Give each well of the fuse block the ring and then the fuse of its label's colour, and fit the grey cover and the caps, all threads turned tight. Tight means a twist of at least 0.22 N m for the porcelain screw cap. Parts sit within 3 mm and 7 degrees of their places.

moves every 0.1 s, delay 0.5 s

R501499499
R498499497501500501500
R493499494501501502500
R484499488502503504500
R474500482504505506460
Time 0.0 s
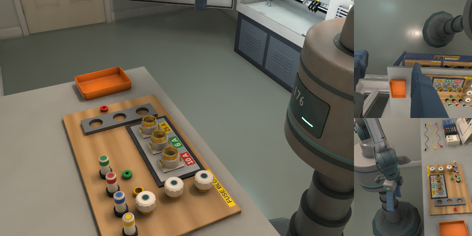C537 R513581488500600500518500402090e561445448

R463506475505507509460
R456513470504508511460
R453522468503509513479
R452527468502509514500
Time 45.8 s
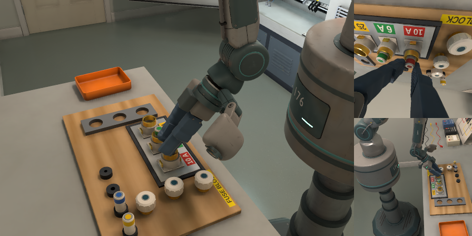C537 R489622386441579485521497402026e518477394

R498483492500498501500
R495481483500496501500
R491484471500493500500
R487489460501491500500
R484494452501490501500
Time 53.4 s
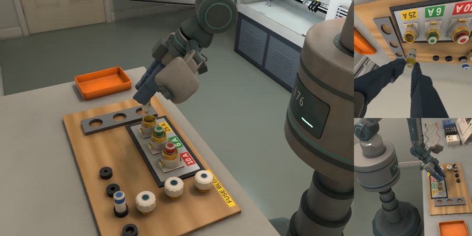C537 R475606413438579498502499400020e528461413

R501502500
R501501500
hold
hold
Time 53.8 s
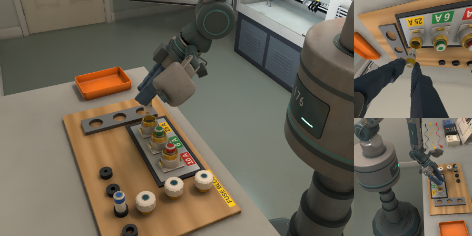C537 R475611417438579501500500400020e524465416

hold
hold
hold
R501498498
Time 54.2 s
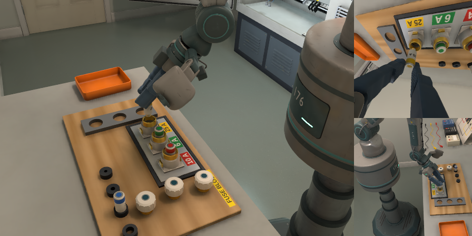C537 R475612417438579500500500400020e523467416

hold
hold
R502499500
hold
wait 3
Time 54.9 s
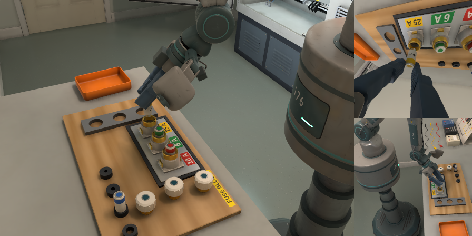C537 R475612416438579500500500400020e523467416

hold
R501502500499501500500
R501506500
R502511500499501499500
R502514500499501499500
R501514500
R501513500
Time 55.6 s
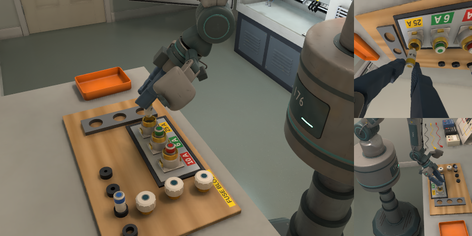C537 R475612416438579500500500400020e523467416

R502510500
R502507500
R501503500
R501501500
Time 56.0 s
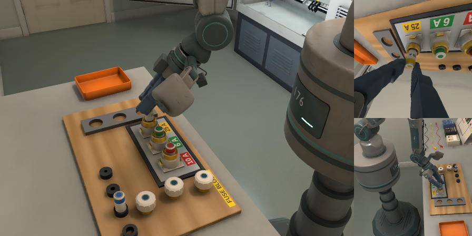C537 R475618417439579500498499400020e520471416

hold
hold
hold
R501499500500500500510
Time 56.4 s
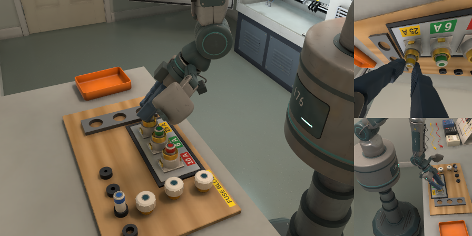C537 R475622417439579500498499400020e517476416

hold
hold
hold
hold
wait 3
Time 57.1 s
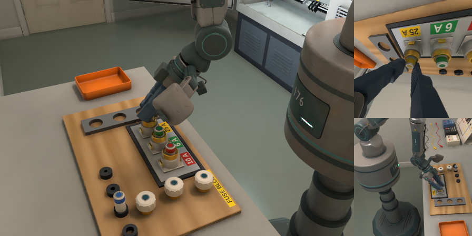C537 R475622417439579500498498400029e516476416

R501493499
R500488500
R499481501501499498500
R496479502503498496500
R493481503504496492500
R490487504505494489538
R488493505505492486500
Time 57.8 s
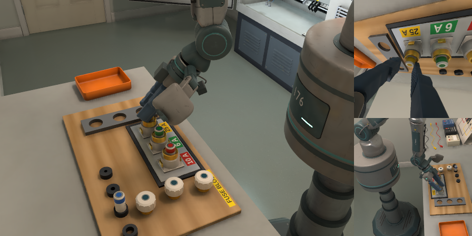C537 R475622417439579500498498400030e517476416

R488497505505491486500
R490499504504493488500
R493499504503495491500
R495499505503496493500
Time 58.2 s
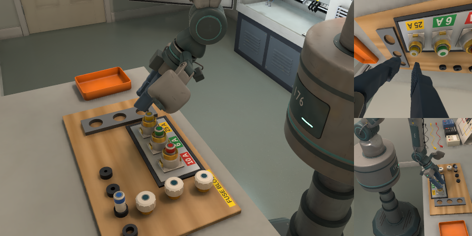C537 R473614417444583501501502400030e523467416

R495499504502496493500
R493500500500494492500
R491501501500493490500
R490503504500492488500
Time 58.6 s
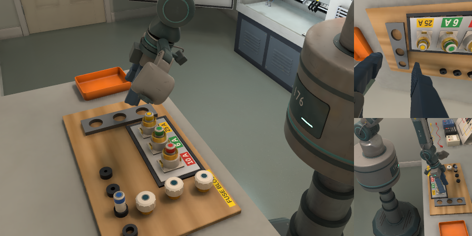C537 R468613420460592501513507401068e525464417

R489507507500491486500
R489513506499490486500
R490518505499491487500
R492521503499493489500
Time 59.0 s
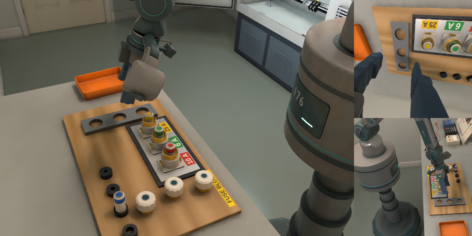C537 R465613421470596501520507402068e524465418

R494522502500495492500
R497521501500497496500
R500517500500498499500
R501514500
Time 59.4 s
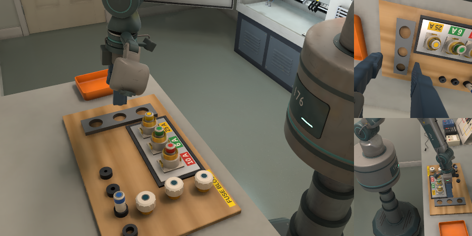C537 R460616423489599497534501406068e519472421

R502510500
R501506500
R501503499
hold
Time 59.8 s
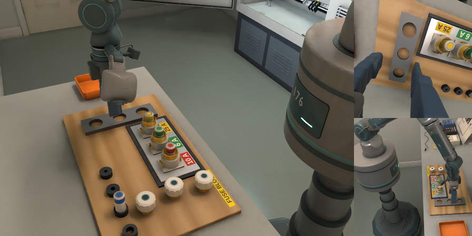C537 R457626424502600496541496409068e512484422

hold
hold
hold
hold
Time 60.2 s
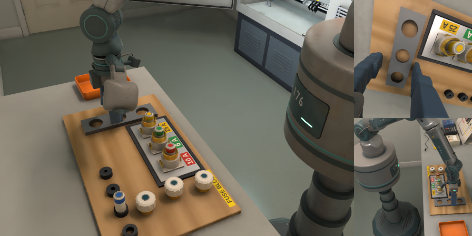C537 R457631424502600496542495409068e510488422

hold
R501501500
R500504500
R500508500
R501509499
R502508500
R501506501
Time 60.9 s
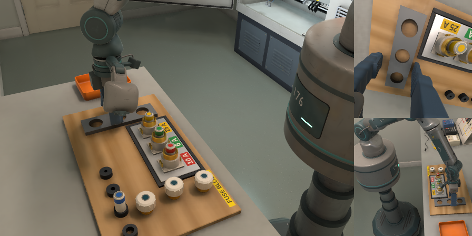C537 R457631424502600496542496409068e510488422

R500503501
R500501501
hold
hold
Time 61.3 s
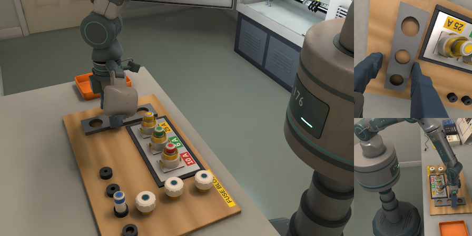C537 R457635424502600496542496409068e509491422

hold
R501499499500500500477
hold
hold
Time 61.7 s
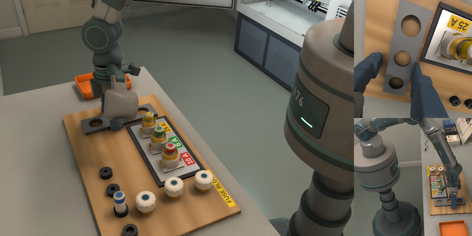C537 R457637425502600496542496409068e508493423

hold
hold
hold
hold
hold
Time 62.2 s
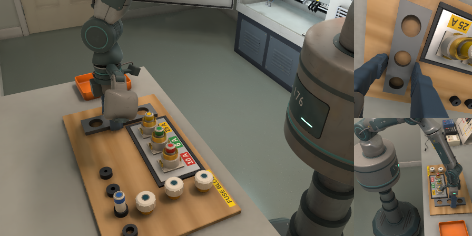C537 R457637425502600496542495409055e508493423

R501493500
R502487499500499500500
R505477497500496500500
R510470495500491500500
R515466491501484500500
R520466488501478500500
R524471486500473499500
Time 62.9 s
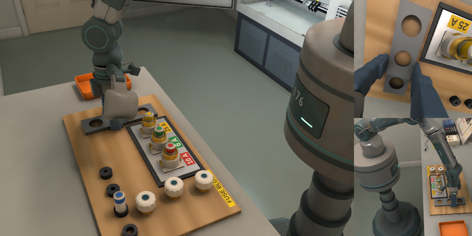C537 R457636425502600496542495409055e508492423

R526477485500471499500
R527487485500470499500
R527494484500470499500
R527498484500470499500
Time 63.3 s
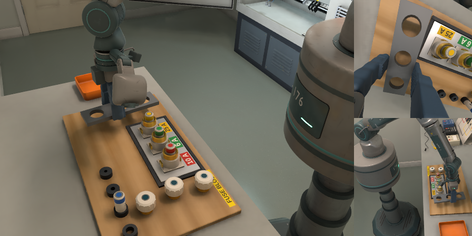C537 R460626423502600496553496415055e513482421

R526498485500470500500
R527498485500470500500
R527498485500470500500
R526499485500469499500
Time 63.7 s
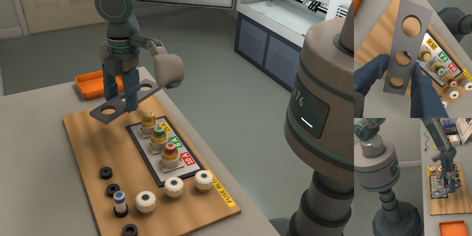C537 R471616416503600498585496448055e520471416

R525499485500470499500
R523499487500473499500
R520499489500477500500
R515500493500484500500
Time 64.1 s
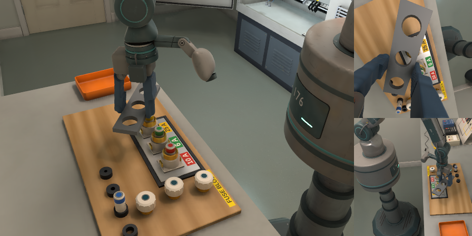C537 R481616411504600499599496484055e523468412

R509502496500490500500
R504504498
R502505499
R501503500
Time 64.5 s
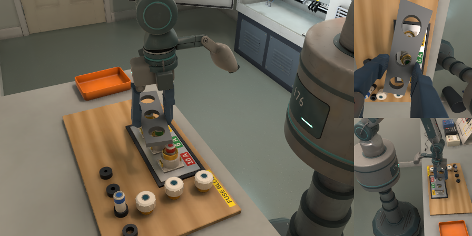C537 R490616405504600501596495526055e525465407

R501502500
hold
R501500500
hold
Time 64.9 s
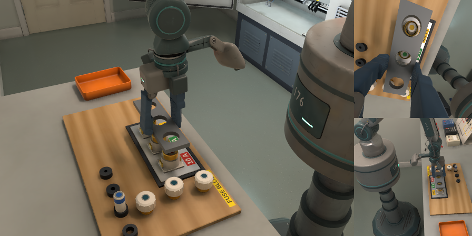C537 R494618402504600502591495542055e526464405

hold
hold
hold
hold
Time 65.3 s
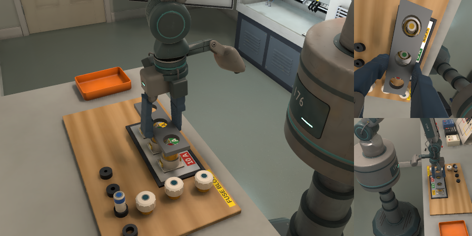C537 R495619402504600502591495542055e525466405

R500499501
R500500501
R500502502
R500505502
R500508502
R500510501
R500510500
R501510500
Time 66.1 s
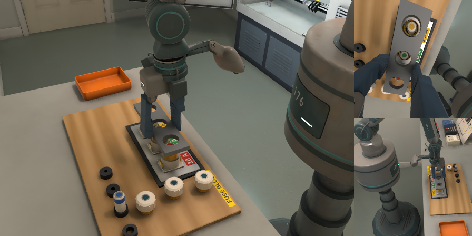C537 R494620403504600502591495542055e524466405

R501508500
R501507500
R501505500
R501503500
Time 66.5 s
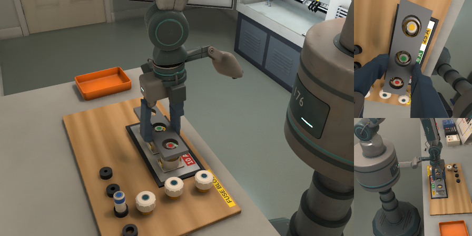C537 R494624403504600502591495542055e522469405

R501501500
hold
hold
R502499500500500500511
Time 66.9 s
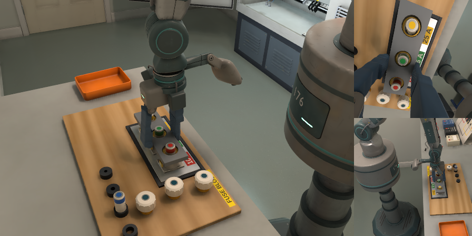C537 R494627403504600502591495542055e520472405

R503499501
hold
hold
R502499500
hold
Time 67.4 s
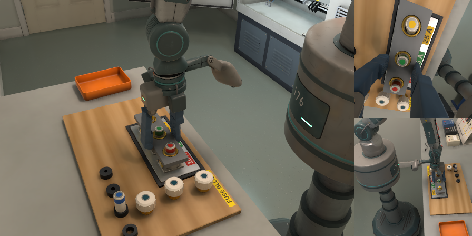C537 R494628403504600502591495542055e519473405

hold
hold
R501494500
R501488499
R503481497500497501500
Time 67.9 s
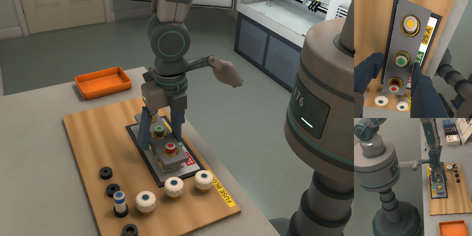C537 R494628404504600502591495542066e519473405

R506477493500494501500
R510476487500491500500
R514479482499488500484
R516487479499484501500
R518494478499482501500
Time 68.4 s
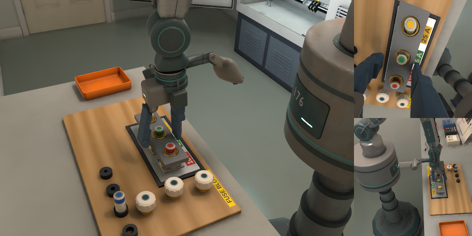C537 R495625403504600502591495542066e520471405

R519498476499482501500
R519498476499482501500
R519499477499482500500
R518501477499482500500
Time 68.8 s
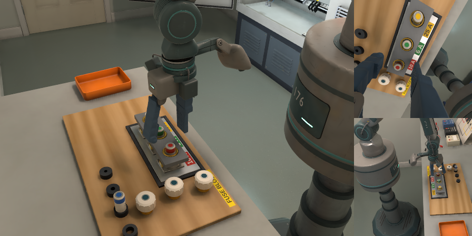C537 R499617397503600502584497555065e527463402

R516505480499484500500
R513508484499487501500
R509511490499491500500
R506513494499495500500
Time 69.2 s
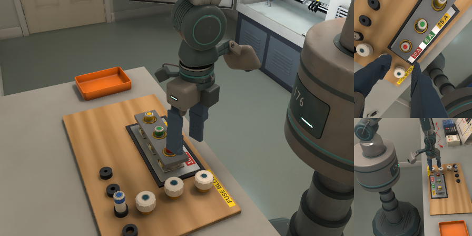C537 R506616388501600502566498575050e531461395

R503512498
R502511500
R501508501
R501506501
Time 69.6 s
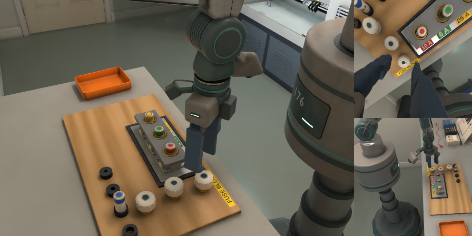C537 R512619380500600501549499587050e533462388

R500503500
hold
hold
hold
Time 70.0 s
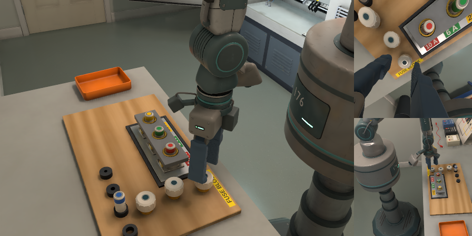C537 R513624378500600500546500589050e530466385

hold
R501499501
R501499502
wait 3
R500502501
R500506501
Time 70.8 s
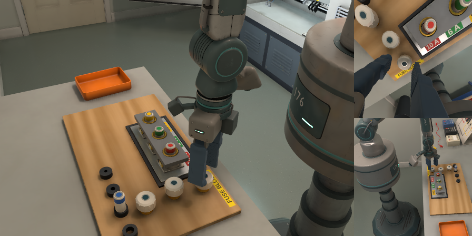C537 R513626378500600500546500589050e528468384

R501510501
R501512500
R500511499500499500500
R500508499
R500504499
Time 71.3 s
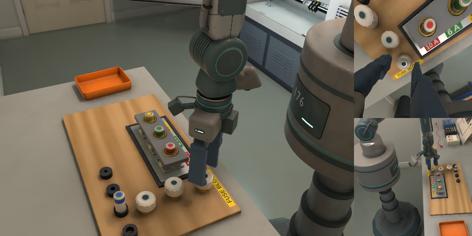C537 R512626379500600500546500589050e528468385

R501502499
hold
hold
hold
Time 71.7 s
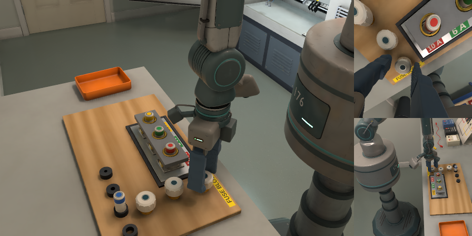C537 R512631379500600500546500589050e525473383

R500499501500500500476
hold
hold
hold
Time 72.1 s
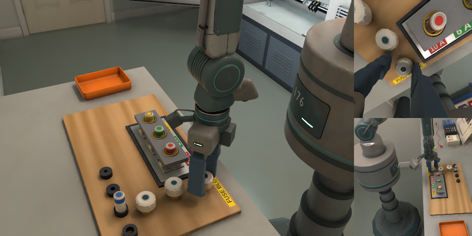C537 R512633378500600500545500589050e524474383

hold
hold
hold
hold
R501493501
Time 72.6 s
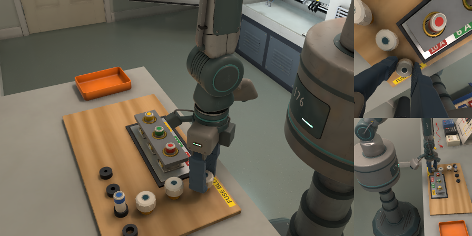C537 R512633378500600500545500589037e524474383

R501486501
R500477501
R498471503
R493468510500502500500
R487468519500504500500
R478472529500505500500
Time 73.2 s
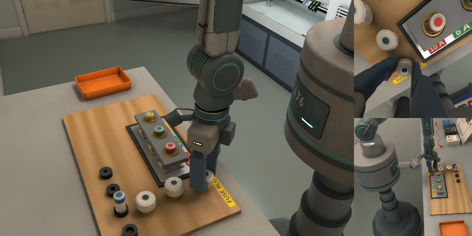C537 R512630378500600500545500589037e525472383

R471478537500506500500
R467487541500507500500
R467495542500506501500
R471499538501505501500
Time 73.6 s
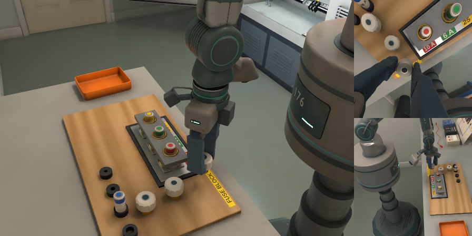C537 R510620380500600500547500588037e531464387

R476500533501504501500
R483501522501503500500
R490503513
R496504506
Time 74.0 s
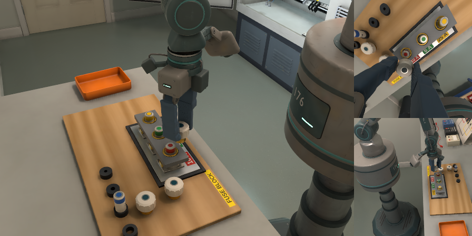C537 R498612396501600499555500584037e532459400

R500504501
R501503499
R501503499
hold
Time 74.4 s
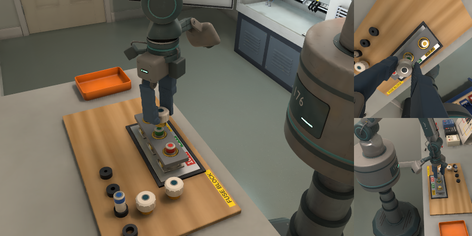C537 R489613408501600500559500581037e528461410

R501500500
hold
hold
hold
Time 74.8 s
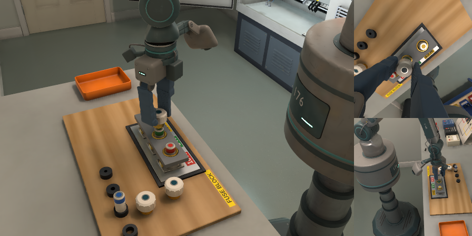C537 R488615408500600500559500581037e526463410

hold
R501499499
hold
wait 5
R502501500
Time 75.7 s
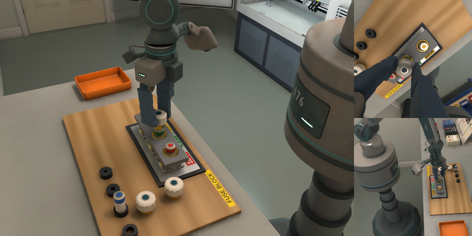C537 R488615408500600500559500581037e526464410

R502504500
R502507500
R501509500
R501509500
R501509500
R501507500
R501505500
hold
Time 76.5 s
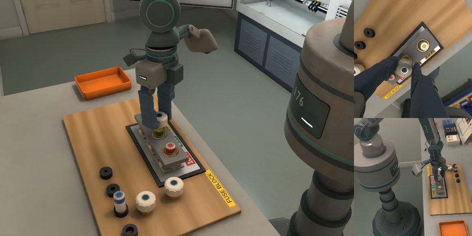C537 R488617408500600500559500581037e525465410

R501500500
hold
hold
R503501499499513501500
